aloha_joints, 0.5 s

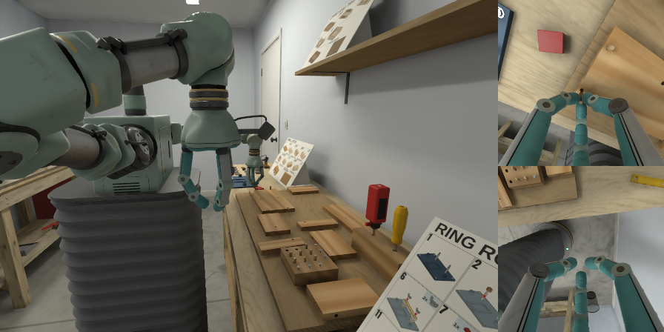R joints 23 102 9 129 -112 137 -63, 251 -418 315, 0 0 -100, -59 -81 0, 16, tips 0 -16 147, 14 8 146, -14 8 146. L joints 90 65 -99 98 -121 98 -25, 470 413 85, 0 0 -100, 88 -47 0, 5, tips 0 10 147, 9 -5 147, -9 -5 146. Torso joints 404. Base. Camera 251 -808 462, 15 96 -22, 99 -16 -1
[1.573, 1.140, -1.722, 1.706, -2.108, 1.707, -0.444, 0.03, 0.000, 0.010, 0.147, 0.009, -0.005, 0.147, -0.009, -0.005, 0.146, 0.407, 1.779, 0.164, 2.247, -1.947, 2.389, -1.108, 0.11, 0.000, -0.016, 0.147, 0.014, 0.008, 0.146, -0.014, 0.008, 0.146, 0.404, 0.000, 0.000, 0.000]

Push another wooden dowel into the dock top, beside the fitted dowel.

[1.550, 1.133, -1.721, 1.702, -2.109, 1.683, -0.429, 0.00, 0.000, 0.009, 0.146, 0.006, -0.002, 0.145, -0.006, -0.005, 0.146, 0.406, 1.779, 0.165, 2.248, -1.947, 2.388, -1.107, 0.11, 0.000, -0.016, 0.146, 0.014, 0.008, 0.146, -0.014, 0.008, 0.146, 0.404, 0.000, 0.000, 0.000]
